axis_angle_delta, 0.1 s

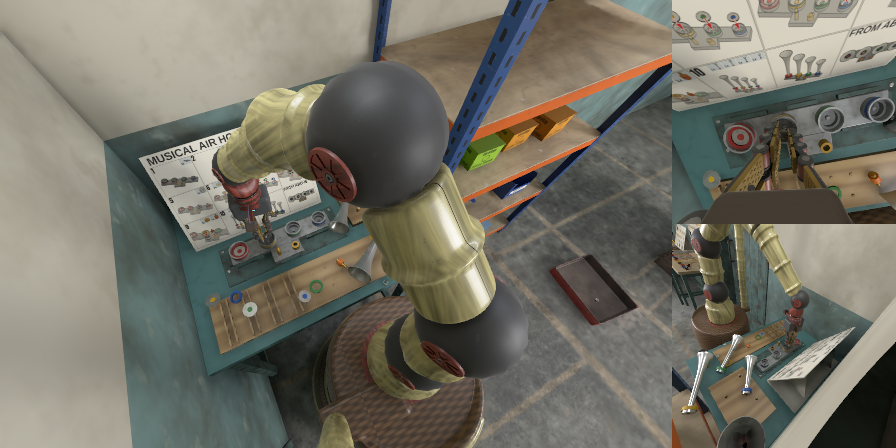R 473 208 79, 0 1 -100, -11 -99 -1, 12. Camera 38 168 778, 47 -20 -86, -39 -92 0

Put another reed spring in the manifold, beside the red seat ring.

position: 0.0 -0.2 -0.9; rotation: -0.83 -0.52 0.20 0.3; gripper: 1.0
